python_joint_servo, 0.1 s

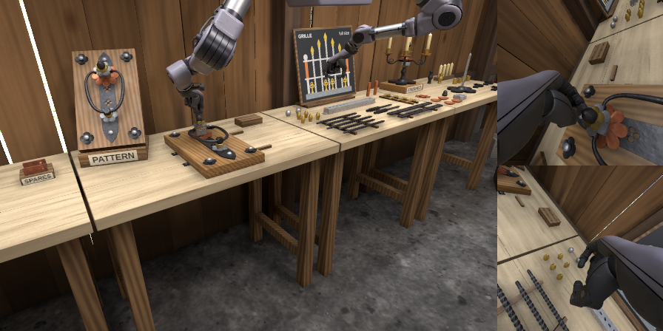R joints -54 40 140 19 -43 7, 233 -301 1033, 0 0 -100, 90 43 0, 14, tips 16 26 108, 23 66 110, 5 43 74, -11 40 66, -27 38 59. L joints -27 41 111 62 -46 -43, 332 361 947, 6 -3 -100, -72 69 -6, 0, tips 10 -52 118, 21 -53 124, 5 -57 126, -12 -43 56, -28 -40 51. Torso joints 663. Base. Camera -871 847 1323, 77 -46 -43, -52 -85 -3
right.servo_j([-0.940, 0.696, 2.438, 0.326, -0.747, 0.115])
right.gripper.move(0.014)
right.move_thumb(0.016, 0.026, 0.108)
right.move_index(0.023, 0.066, 0.110)
right.move_middle(0.005, 0.043, 0.074)
right.move_ring(-0.011, 0.040, 0.066)
right.move_little(-0.027, 0.038, 0.059)
left.servo_j([-0.469, 0.717, 1.943, 1.081, -0.805, -0.742])
left.gripper.move(0.000)
left.move_thumb(0.010, -0.052, 0.118)
left.move_index(0.021, -0.053, 0.124)
left.move_middle(0.005, -0.057, 0.126)
left.move_ring(-0.012, -0.043, 0.056)
left.move_little(-0.028, -0.040, 0.051)
torso.move(0.663)
base.move(0.000, 0.000, 0.000)

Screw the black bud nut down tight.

right.servo_j([-0.950, 0.693, 2.440, 0.322, -0.744, 0.115])
right.move_ring(-0.012, 0.040, 0.066)
left.servo_j([-0.448, 0.745, 1.910, 1.193, -0.880, -0.891])
left.move_thumb(0.020, -0.079, 0.100)
left.move_index(0.019, -0.031, 0.113)
left.move_middle(0.005, -0.032, 0.111)
left.move_little(-0.027, -0.040, 0.051)
